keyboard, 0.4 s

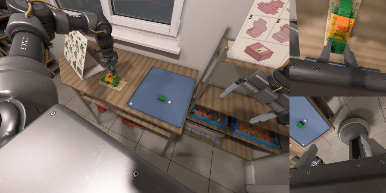R 325 339 218, -21 98 6, 64 18 -75, 110. L -208 503 593, 0 100 0, 42 0 91, 30. Camera 625, 0 79 61, 100 0 0

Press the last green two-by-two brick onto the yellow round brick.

L> r1 z10
